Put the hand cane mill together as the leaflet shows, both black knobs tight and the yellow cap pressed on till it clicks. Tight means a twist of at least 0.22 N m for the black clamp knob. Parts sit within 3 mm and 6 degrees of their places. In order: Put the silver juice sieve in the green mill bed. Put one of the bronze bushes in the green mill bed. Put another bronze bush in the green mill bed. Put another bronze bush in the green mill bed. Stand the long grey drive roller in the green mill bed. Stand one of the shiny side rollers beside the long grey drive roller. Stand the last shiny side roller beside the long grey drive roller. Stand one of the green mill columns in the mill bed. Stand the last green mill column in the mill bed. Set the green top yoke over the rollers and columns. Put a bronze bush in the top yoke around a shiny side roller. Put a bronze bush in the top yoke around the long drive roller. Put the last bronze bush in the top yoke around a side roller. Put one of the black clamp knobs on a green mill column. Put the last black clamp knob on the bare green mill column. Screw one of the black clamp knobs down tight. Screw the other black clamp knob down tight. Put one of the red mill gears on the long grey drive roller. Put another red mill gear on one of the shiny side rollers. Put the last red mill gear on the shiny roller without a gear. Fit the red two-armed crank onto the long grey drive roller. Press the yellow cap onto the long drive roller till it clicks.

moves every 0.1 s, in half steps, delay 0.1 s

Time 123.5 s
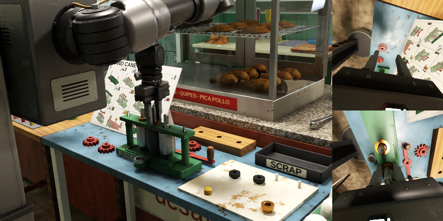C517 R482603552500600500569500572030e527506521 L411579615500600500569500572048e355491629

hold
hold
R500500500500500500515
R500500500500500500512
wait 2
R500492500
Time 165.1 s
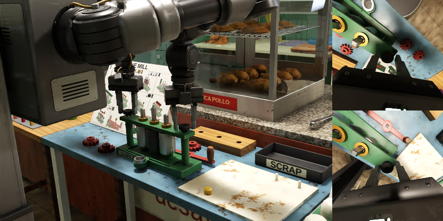C517 R506600529500600500598500518043e548506493 L459600575500600500404500529043e427489607

R499500502500384500500 L500500500500384500500
R499500502500384500500 L500500500500384500500
R498500499500384500500 L500500500500384500500e496510507
R500500497500382500500 L500498500500384500500
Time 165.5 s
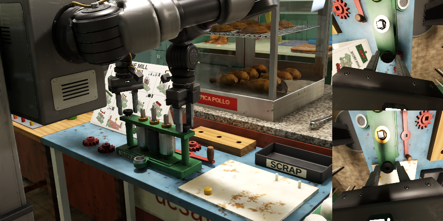C517 R506600529500600500555500584043e548505494 L459600575500600500413500451043e426493610

R500500500500384500500e497490503 L498500499500384500500
R500500500501384498500 L498500499500384500500
R499498502501382498500 L500500500500382500500
R500498500500384500500 L500500500500384500500e496512507
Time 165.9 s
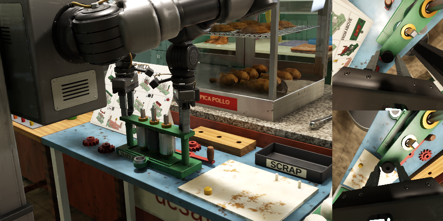C517 R506600529500600500477500597043e547504494 L459600574500600500476500403043e425495611

R500498500500384500500 L500500500500382500500
R501500498500384500500e496492502 L500500500502384501500
R500500500500384500500 L500500500502384501500e499510504
R500500500500384500500 L500500500501384498500
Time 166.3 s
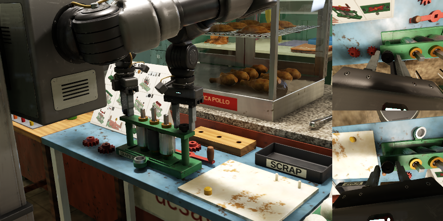C517 R506600529500600500413500550043e547503494 L459600575500600500555500416043e424498613

R500500500500382500500 L500498500501382498500
R498500499500384500500 L498500499500384500500e498514506
R500500500502384501500 L500500500500384500500
R500500500502384501500e498492499 L500500500500384500500e497510503
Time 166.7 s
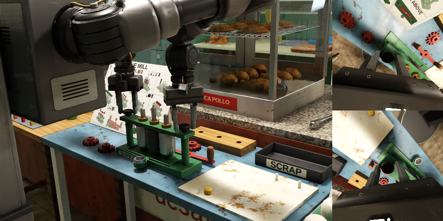C517 R506600529500600500404500471043e547502495 L459600575500600500598500482043e424500614

R500500500500382500500 L498500499500384500500
R500498500500384500500 L498500499500384500500
R500498500500384500500 L499500502500384500500e497508503
R500500500500386500500 L500500500500384500500
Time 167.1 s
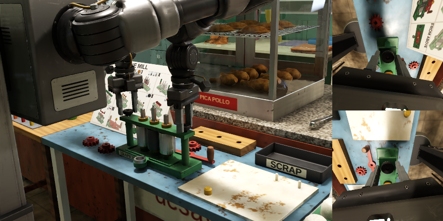C517 R506600529500600500456500410043e546501495 L459600574500600500581500559043e423503615

R498500499500382500500e496490505 L500500500500382500500
R498500499500382500500 L500500500500384500500
R500500500500406500500 L500500500500408500500
R500500500500452500500 L500500500500452500500
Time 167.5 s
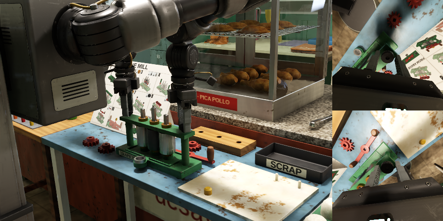C517 R506600529500600500535500406043e546500495 L459600575500600500512500599043e423505616

hold
hold
R500500500500502500460 L498500499500500500460
R500500500500500500460 L498500499500500500460
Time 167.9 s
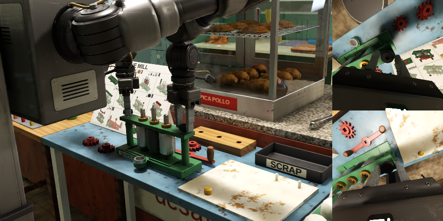C517 R506600529500600500554500416043e546500495 L459600575500600500491500600043e423506616

R500500500500500500460 L500500500500500500460
L500500500500500500465
R500500497498500499468
hold
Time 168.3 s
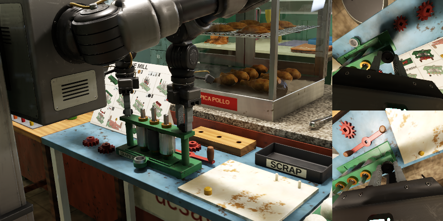C517 R506600529500600500554500416032e546500495 L459600575500600500491500600031e423506616

R501500498500526500500 L500500500500526500500
R501500498500570500500 L500500500500570500500
R501500498500604500500e500500500 L500500500500604500500e501484496
R501500498500618500500 L500500500500618500500
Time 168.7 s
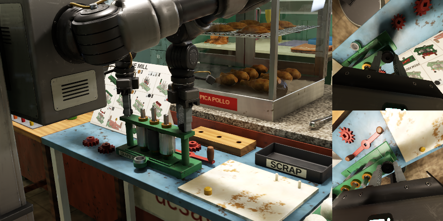C517 R506600529500600500536500407031e546501495 L459600575500600500511500599031e423506616

R501500498500622500500 L500500500500620500500
R501500498500622500500 L500500500500622500500
R501500498500622500500e500502500 L500498500500622500500e504484493
R501500498499620502500 L498498499500620500500
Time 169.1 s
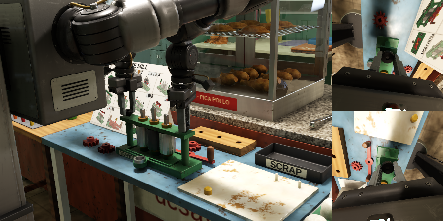C517 R506600529500600500455500411031e546502495 L459600575500600500581500559031e423503615

R500500500499618502500 L498498499500618500500
R500500500500620500500 L498498499502620501500e506482490
R500500500500618500500 L498498499502618501500
R501500498500622500500e501502498 L498498499500622500500
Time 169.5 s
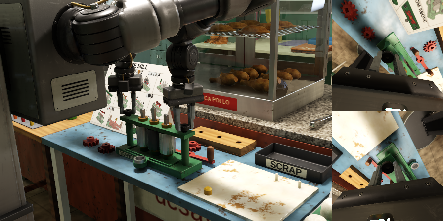C517 R506600529500600500404500473031e547502494 L459600575500600500598500480031e424500614

R501498498500622500500 L498498499499622502500
R501498498500620500500 L498498499500618500500
R501498498500620500500 L498498499500620500500e502482491
R501498498498618499500e497498503 L498498499500620500500
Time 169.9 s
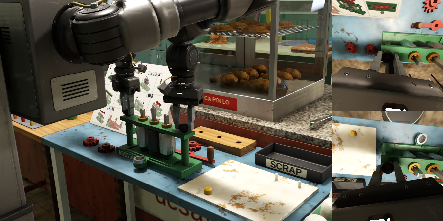C517 R506600529499600500416499554031e547504494 L459600575500600500550500414031e425498613

R501498498498620499500 L498498499500620500500
R501498498500620500500 L497498500500620500500
R501498498500618500500 L497498500502618501500
R501498498500618500500e500500500 L497498500502618501500e506482490
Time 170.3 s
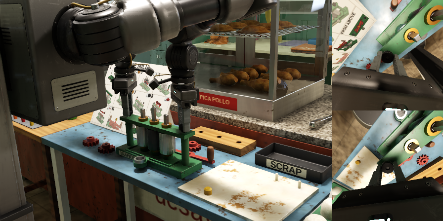C517 R506600529500600500484500599031e547504494 L459600575501600500469500405031e425495611

R501498498498620499500 L498498499502620501500
R501498498498622499500 L500498500500622500500
R501498498500620500500 L500498500499620502500
R501498498500620500500e501500498 L500498500499620502500e504484490
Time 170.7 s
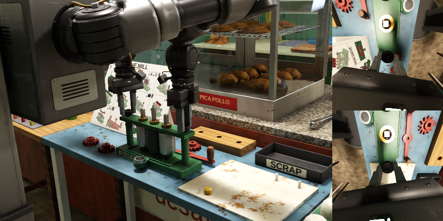C517 R506600529500600500561500579031e548505494 L459601575500600500409500458031e426492609

R501498498500620500500 L500498500500618500500
R501498498500620500500 L500498500500620500500
R501498498499596502500 L500498500500596500500
R501498498500550500500 L500496500500550500500
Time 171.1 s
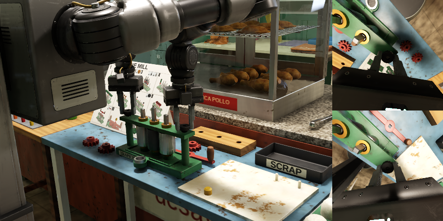C517 R506600529500600500600500507031e548506494 L459601575500600500408500540031e427490608

R501498498500516500500 L500496500501516498500
hold
hold
hold
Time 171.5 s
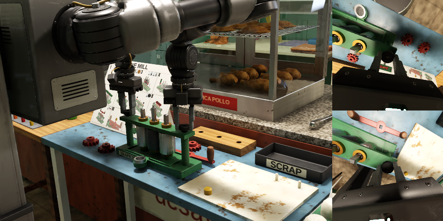C517 R506600529500600500599500484031e548507493 L459601575500600500419500559031e427489607

hold
R501498498500498500514 L500496500500500500515
R501498498500498500512 L500496500500500500512
hold
L498500499
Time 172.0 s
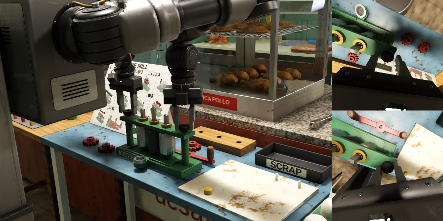C517 R506600529500600500599500484040e548507493 L459600575500600500419500559043e427489607

hold
hold
R499500502500492500500 L500502500500492500500
R499500502500476500500 L500502500500476500500
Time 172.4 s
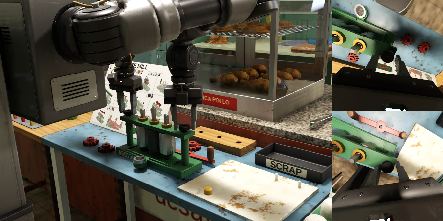C517 R506600529500600500599500485043e548507493 L459600575500600500419500559043e427489607

R498502499500448500500e497494503 L500502500500448500500e501502498
R498502499500416500500 L500500500500418500500
R500500500500394500500 L498500499500394500500
R500498500500386500500 L498500499500384500500
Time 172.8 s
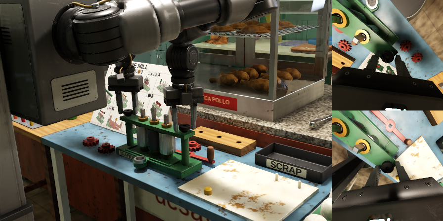C517 R506601529500600500596500528043e548506494 L459601575500600500402500520043e427489607

R500500500500384500500e500492500 L500500500500384500500
R500500500500382500500 L500500500500384500500
R500500500500384500500 L500500500500384500500e498510506
R498500499500384500500 L500500500500382500500
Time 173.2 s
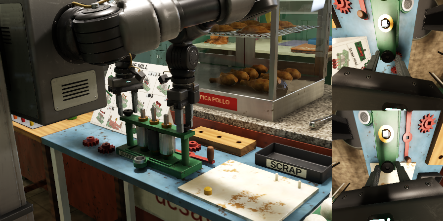C517 R506601529500600500546500589043e548505494 L459601575500600500418500442043e426493610

R500500500500384500500e499492502 L500500500500384500500
R500500500500382500500 L498500499500384500500
R500498500500384500500 L500500500500384500500
R500498500502384501500 L500500500500384500500e498512506
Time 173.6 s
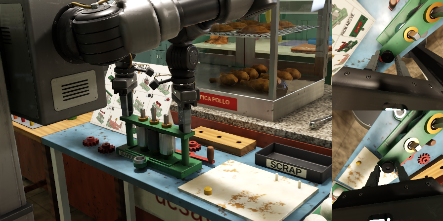C517 R506601529500600499467500594043e547504494 L459601575500600500486500401043e425495611

R500498500502384501500 L500500500500382500500
R500500500501384498500e497490503 L500498500500384500500
R500500500501382498500 L498500499502382501500
R499500502500384500500 L498500499502384501500e502508501
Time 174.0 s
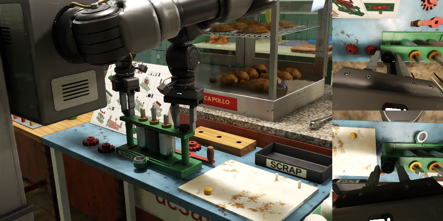C517 R506601529500600500409500541043e547503494 L459600575500600500563500422043e424498613

R498500499500384500500 L498500499500384500500
R498500499500384500500e499492502 L501498498500386500500
R501500498500382500500 L500500500500384500500
R500500500500382500500 L499500502500382500500e497508503
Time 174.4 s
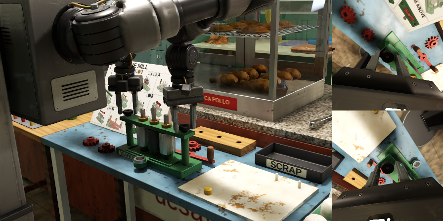C517 R506601529500600500408500461043e547502495 L459600574500600500600500492043e424501614

R500500500500384500500 L500500500500382500500
R500498500500384500500e499494502 L500500500500382500500
R500498500500382500500 L500500500500382500500
R500500500500384500500e499490502 L500500500500384500500
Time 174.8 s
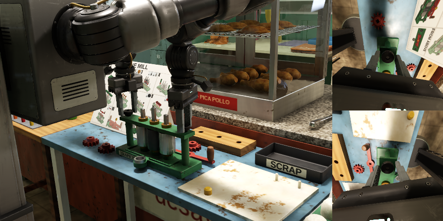C517 R506600529500600500465500406043e546502495 L459600575500600500574500567043e423503615

R498502499500384500500 L500500500500386500500
R500500500500382500500 L500500500500384500500
R500500500500406500500 L500500500500406500500
R500500500500452500500 L498500499500450500500
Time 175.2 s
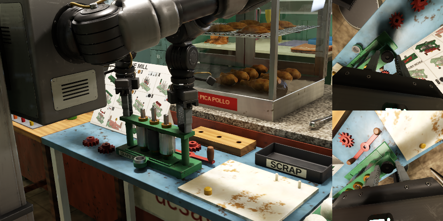C517 R506601529500600500543500410043e546500495 L459600575500600500504500600043e423506616

hold
hold
R500498500500500500460 L500500500500502500460
R500498500500500500460 L500500500500500500460
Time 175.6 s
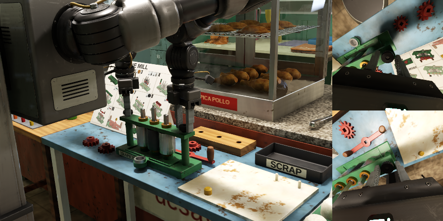C517 R506601529500600500554500416043e546501495 L459600575500600500490500600043e422507616

R500500500500500500460 L500500500500500500460e501494498
R500500500500500500460 L500500500500500500468e501494498
Le501496498
hold
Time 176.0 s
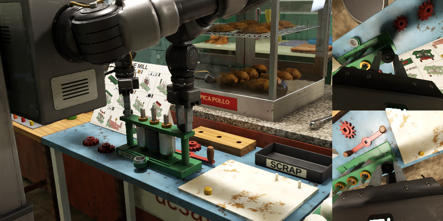C517 R506600529500600500554500416032e546500495 L459601575500600500491500600031e423506616

R500500497500526500500 L500500500500526500500
R500500497500570500500e497498500 L500500500500570500500
R500500497499606502500 L500500500502604501500
R500500497499618502500 L500500500502616501500e504486495
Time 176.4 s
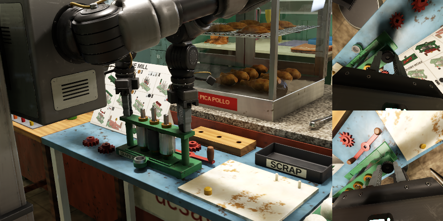C517 R506600529500600500527500404031e546500495 L459601575500600500521500598031e423506616

R498500499500620500500 L500500500500620500500
R500500500498620499500 L500500500500620500500e504480493
R500500500500620500500 L500500500500620500500
R500500500500620500500e500502500 L498500499500620500500
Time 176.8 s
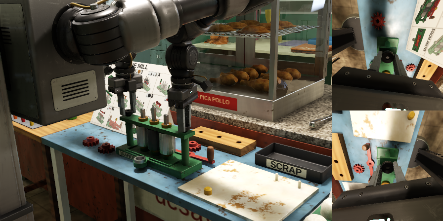C517 R506600529500600500447500415031e546501495 L459601575500600500586500551031e423503615

R500500500500620500500 L498500499500620500500
R500500500500622500500 L498500499500622500500
R500500500500620500500e501504498 L498500499500620500500
R500500500500620500500 L498500499500620500500e505482491
